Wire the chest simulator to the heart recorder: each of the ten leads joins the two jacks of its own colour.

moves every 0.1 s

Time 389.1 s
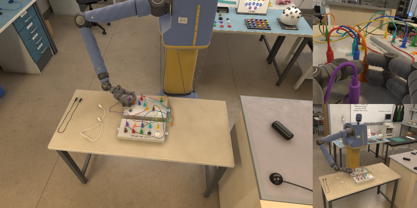C551 R459799502586513450450497414002t500487660i515510660m485512662e367691605

R500501501t500510492i500494495m500491493
R500500501t500497498i500505499m500503497
R500500501t500493500i500508501m500507499
Rt500492500i500509501m500507499
Ri500506501m500507500
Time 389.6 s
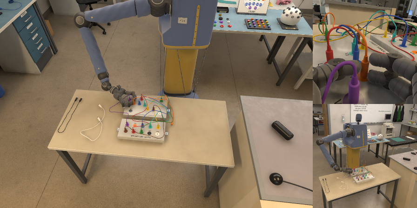C551 R459799502585513450450497414013t500481659i515517660m485516659e367690606

R498497502t500498500i500502501m500506501
R495495504
R492490506t500501500i500499500
R492485506m500499500
R495479504m500497500
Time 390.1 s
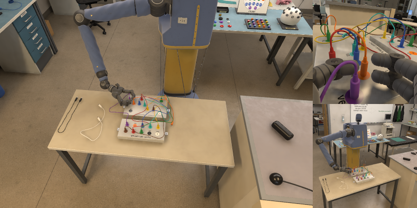C551 R455796504585514450449497414018t500480659i515519660m485521660e366687610

R499476502
R501477501
R501481501
R501487500
hold
